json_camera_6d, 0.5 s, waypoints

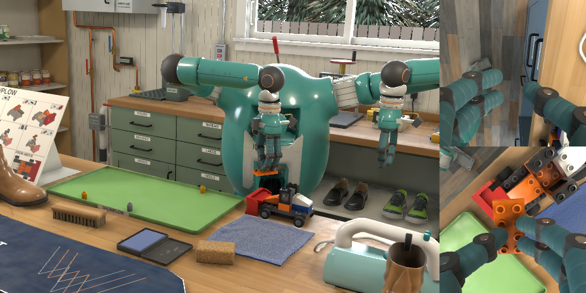R 127 49 1341, -3 96 28, 40 27 -88, 7, tips 0 -13 146, 12 11 147, -12 11 147. L 446 38 1325, -4 96 26, -50 21 -84, 18, tips 0 18 146, 12 -18 147, -12 -16 147. Base. Camera 541, 4 -96 -26
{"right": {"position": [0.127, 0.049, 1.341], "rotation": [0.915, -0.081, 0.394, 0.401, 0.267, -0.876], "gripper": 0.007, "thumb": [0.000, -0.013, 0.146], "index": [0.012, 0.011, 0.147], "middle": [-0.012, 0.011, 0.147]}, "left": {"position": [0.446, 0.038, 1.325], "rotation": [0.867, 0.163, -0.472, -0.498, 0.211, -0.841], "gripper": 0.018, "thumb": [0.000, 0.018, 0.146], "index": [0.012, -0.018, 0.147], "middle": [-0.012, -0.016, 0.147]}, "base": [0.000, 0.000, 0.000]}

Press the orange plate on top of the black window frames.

{"right": {"position": [0.172, 0.058, 1.323], "rotation": [0.538, -0.214, 0.815, 0.842, 0.178, -0.509], "gripper": 0.000, "thumb": [0.000, -0.001, 0.141], "index": [0.012, 0.002, 0.143], "middle": [-0.012, 0.001, 0.143]}, "left": {"position": [0.446, 0.038, 1.324], "rotation": [0.867, 0.164, -0.472, -0.498, 0.210, -0.842], "gripper": 0.019, "thumb": [0.000, 0.018, 0.146], "index": [0.012, -0.018, 0.147], "middle": [-0.012, -0.017, 0.146]}, "base": [0.000, 0.000, 0.000]}
